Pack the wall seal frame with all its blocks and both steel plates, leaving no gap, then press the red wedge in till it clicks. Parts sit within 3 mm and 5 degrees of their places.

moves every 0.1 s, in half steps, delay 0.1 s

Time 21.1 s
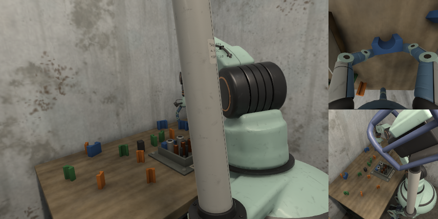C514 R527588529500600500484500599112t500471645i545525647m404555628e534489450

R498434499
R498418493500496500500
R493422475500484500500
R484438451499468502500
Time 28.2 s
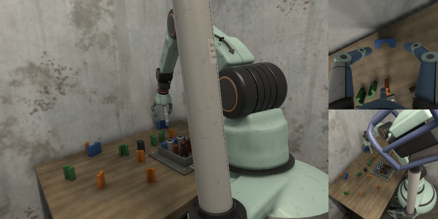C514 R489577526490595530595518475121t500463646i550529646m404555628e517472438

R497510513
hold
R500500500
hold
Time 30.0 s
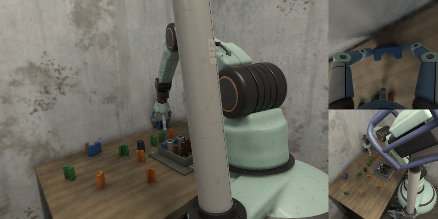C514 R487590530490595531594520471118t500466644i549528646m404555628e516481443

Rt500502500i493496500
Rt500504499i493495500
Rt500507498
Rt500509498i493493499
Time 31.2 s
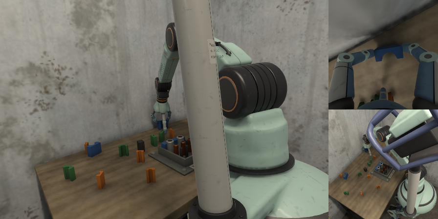C514 R487588530490595531594520471112t500472644i546525646m404555628e516480442

R500414497501496498500
R502414489498484493500
R504428474496466486500
R507456456494440479500
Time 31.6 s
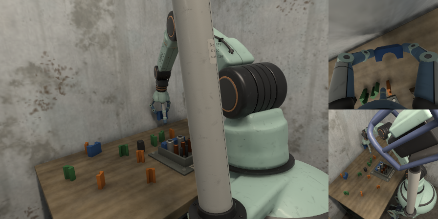C514 R487572529490595530596517476112t500472644i546525646m404555628e517471437

R509480438493418472500
R510494429490404470500
R509498426487398470500
R512500426484396473500
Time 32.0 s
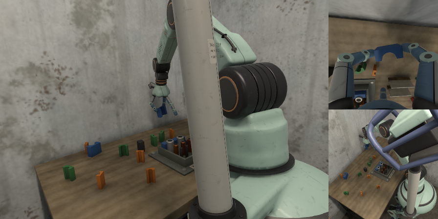C514 R489566516494598521595498532112t500472644i546525646m404555628e518462431

R511500424483394477500
R512500423482394481500
R511500424479396484500
R512500426477396487500
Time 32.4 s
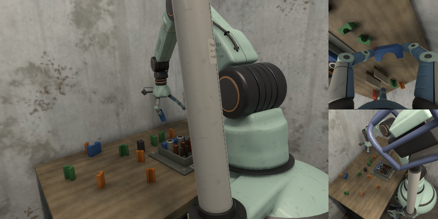C514 R492566499501600508542492591112t500472644i546525646m404555628e517456426

R511500427477396490500
R509500426476396494500
R511500424473394498500
R512500426470396503500
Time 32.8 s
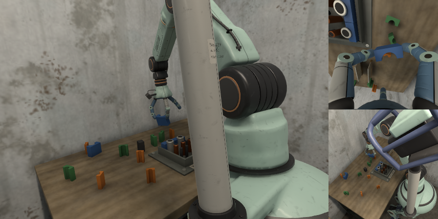C514 R495566482508600495464507593112t500472644i546525646m404555628e517452421

R511500424469396505500
R511500424469400508500
R512504426468408509500
R511508427474430509500
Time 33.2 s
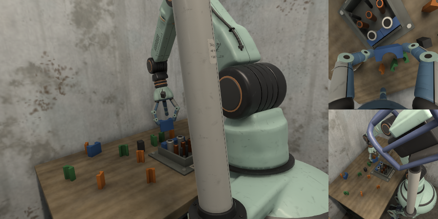C514 R498566465515597482410521537112t500472644i546525646m404555628e517449416

R511512430482454508500
R509512444490476505500
R506510466
R502506486
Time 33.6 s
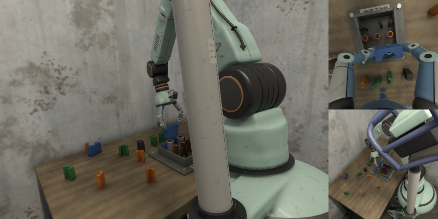C514 R501568450518595476402518497112t500472644i546525646m404555628e517446412

hold
R500500500
hold
hold
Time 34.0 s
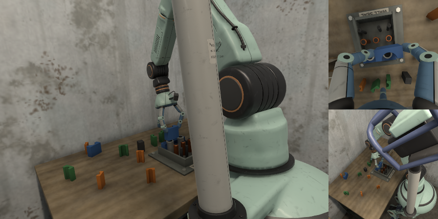C514 R501569448518595475402518497112t500472644i546525646m404555628e517446412

hold
R502510501503504500500
R506524502506508500500
R504530501
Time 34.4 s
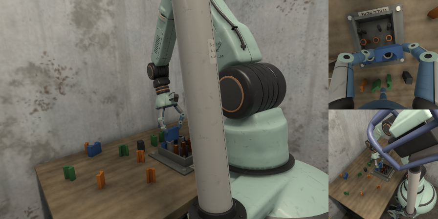C514 R501571449518595476402518500112t500472644i546525646m404555628e516446412

R502530501
R500528500
R500526500
R500526500
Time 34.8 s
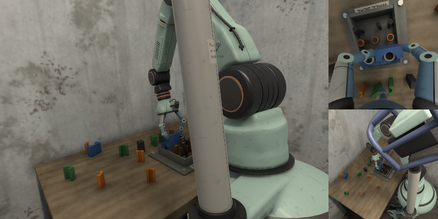C514 R502578449518596477402518501112t500472644i546525646m404555628e515449415

R500526500502500501500
R499532502
R499536502
R497530503
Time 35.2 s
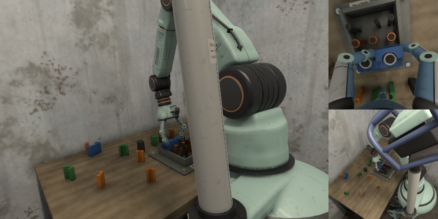C514 R502584449517596477402518501112t500472644i547525646m404555628e513452419

R497520503
hold
hold
hold
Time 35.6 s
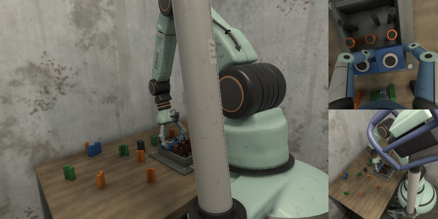C514 R501588449517596477402518501112t500472644i547525646m404555628e512455421

Rt500495500i504502500
Rt500492500i507504500
Rt500492500i508505499
Rt500495501i505503500
Rt500499501i499501500
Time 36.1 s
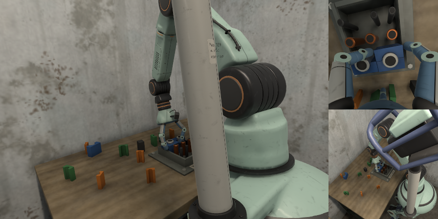C514 R501588449517596477402518501120t500465644i552528646m404555628e512455421

Rt500501501i497500501
hold
Rt500502499i498500500
hold
Ri499500500
Rt500501500
hold
R500498500t500496502
R500486500
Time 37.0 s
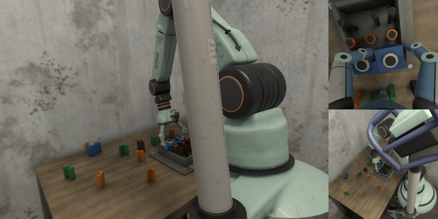C514 R501588449517596477402518501119t500467645i551529647m404555628e512455421

R502470501500502500500
R508452507501506498500
R518440516504510498500
R541452536511522499500
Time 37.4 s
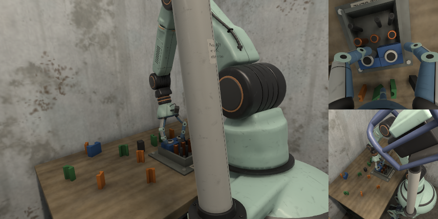C514 R502580451517596478402518505122t500463646i551529647m404555628e514451418

R562474557516536500500
R577488570517546502500
R584496577520550502500
R586500581520552502500
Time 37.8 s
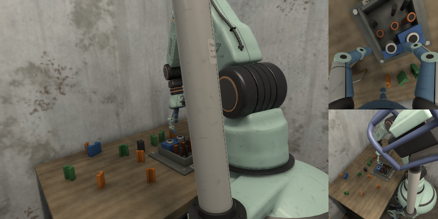C514 R516574464510598485407515534122t500462646i551529647m404555628e523447417

R585500580519552503500
R586502578517550505500
R583504575516546506500
R575508569512536505500
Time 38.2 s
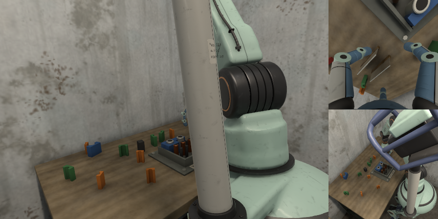C514 R535574481503600495427505568122t500462646i551529647m404555628e533449423

R563510558507522504500
R544512541504510501500
R526510525
R511504512
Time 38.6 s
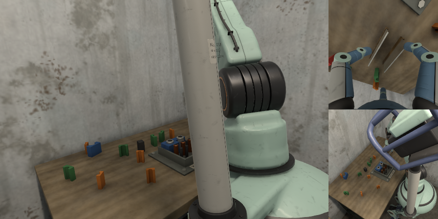C514 R547577493500600499438500578122t500462646i551529647m404555628e541455429

hold
R500500500
hold
Rt500489500i511506500m505498504
Rt500468500i509506501m516491513
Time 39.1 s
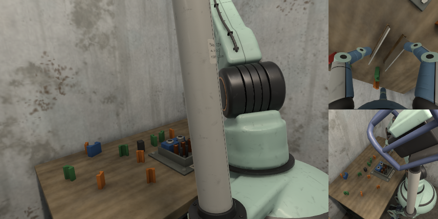C514 R547577494500600500438500578122t500462646i551529647m404555628e541456430

Rt500471501i509505501m520489516
Rt500470496i508505500m517490513
Rt500470489i509505499
Rt500472489i509505499m505497503
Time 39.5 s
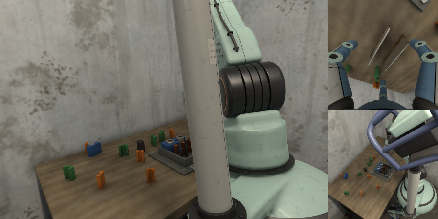C514 R547577494500600500438500578141t500427646i563537647m423545643e541456430

Rt500478490i509505498
Rt500483491
Rt500486491
Rt500488492
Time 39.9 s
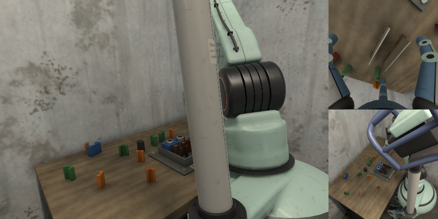C514 R547577494500600500438500578142t500397632i573542646m426543645e541456430

hold
hold
R499508502
R499518504
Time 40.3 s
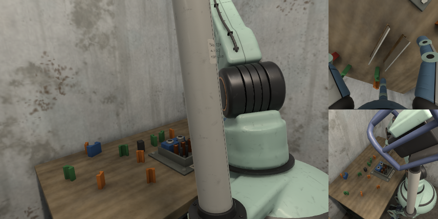C514 R547577494500600500438500578142t500388626i573542645m426543645e541456430

R499528504
R499532502
R499528502
R500522500
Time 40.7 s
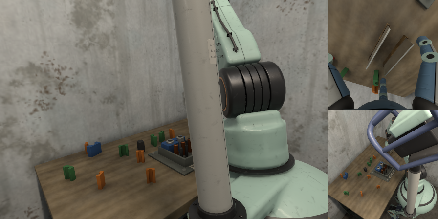C514 R547583495500600500438500578142t500388626i573542645m426543645e541459433

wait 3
R500500500i498499500m502499500
hold
Ri498499500m502499500
Ri497498500m503498500
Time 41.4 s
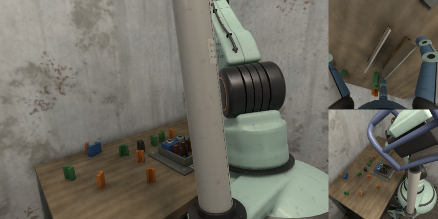C514 R547585495500600500438500578142t500388626i570540646m429541646e541460434

Ri497498501m504498501
Ri496498501m504498501
Ri496498501m505498501
hold
Ri497498500m504498500
Ri497499500m504498500
Ri496499500m505497500
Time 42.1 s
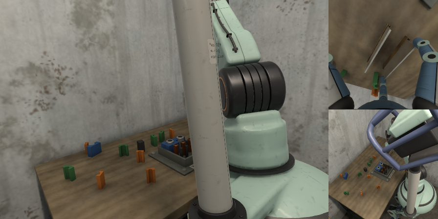C514 R547585495500600500438500578142t500388626i567538646m433538646e541460434

Ri495499500m507497501
Ri493498501m509496502
Ri490497502m511496503
Ri487496503m512496503
Ri486497503m512497503
Ri485498503
Ri485499503m513498503
hold
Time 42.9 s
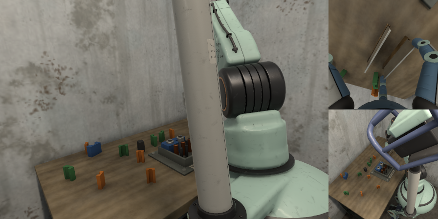C514 R547585495500600500438500578142t500388626i565537646m435537646e541460434

hold
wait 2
R500490500
R500480500
R500464500
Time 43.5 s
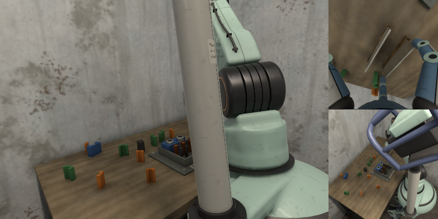C514 R547584495500600500438500578142t500388626i565538646m434537646e541460434

R500450500
R500432500
R500424500
R500434500
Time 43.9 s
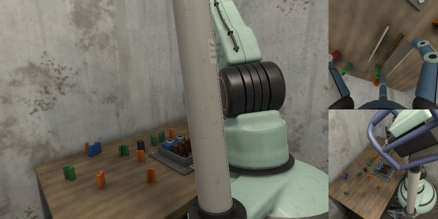C514 R547574495500600500438500578142t500388626i565538646m435537646e541454429

R500452500
R500474500
R500492500
hold
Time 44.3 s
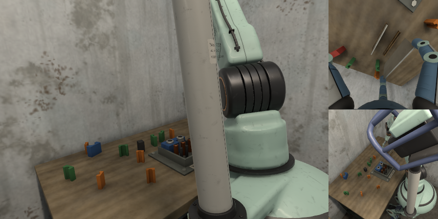C514 R547563495500600500438500578142t500388626i565538646m435537646e541450424

hold
B497502500
B491507500
B482514500
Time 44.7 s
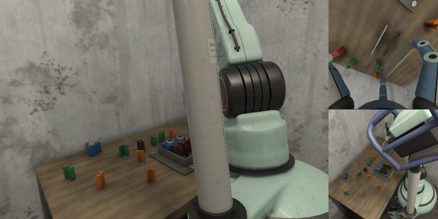C514 R547563494500600500438500578142t500388626i565538646m435537646e541450424

R500496494502500501500 B472522500
B465527499
B461531499
B459532500
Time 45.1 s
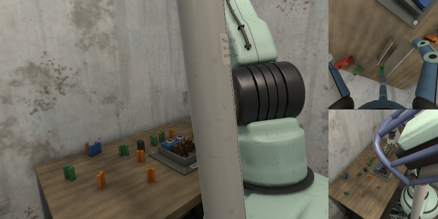C514 R547563478500600500438500578142t500388626i565538646m435537646e541450410

B460531500
B463529500
B469525500
B477518500
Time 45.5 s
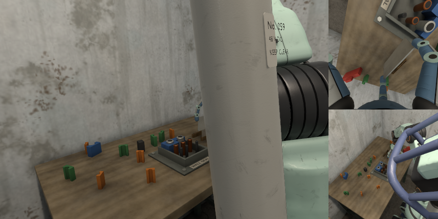C514 R548563455500600500438500578142t500388626i565538646m435537646e541450388

B486511500
B495504500
hold
hold
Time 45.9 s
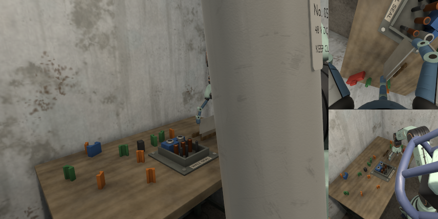C514 R547563449500600500438500578142t500388626i565538646m435537646e541450379

hold
hold
hold
hold
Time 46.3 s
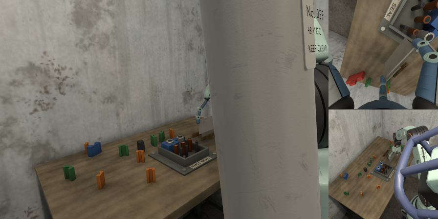C514 R547563449500600500438500578142t500388626i565538646m435537646e541450379

R497500500
R487498494502500501500
R472498486505500504500
R448498478509500505500
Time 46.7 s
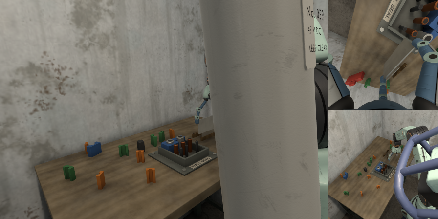C514 R546563449500600500438500578142t500388626i565538646m435537646e541450379

R429498469512500508500
R418500466511500509500
R418502466509500508500
R427508471508500507500
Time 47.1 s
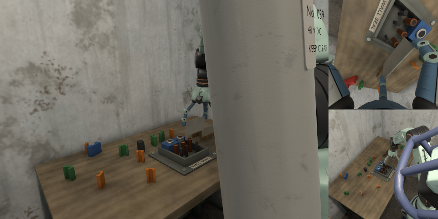C514 R530564442494599508438490578142t500388626i565538646m435537646e536445372

R437512474
R456510480
R474506488
R488502495502500501500
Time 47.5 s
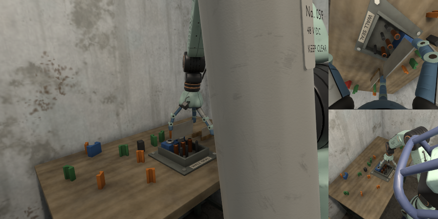C514 R518566437492599511438487578142t500388626i565538646m435537646e531443369

hold
hold
hold
hold
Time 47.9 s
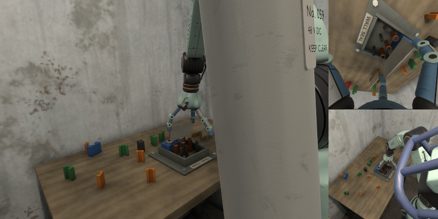C514 R517566437492599511439486578142t500388626i565538646m435537646e530443368

R497514503499498502500
R496528505
R496540505
R496542502
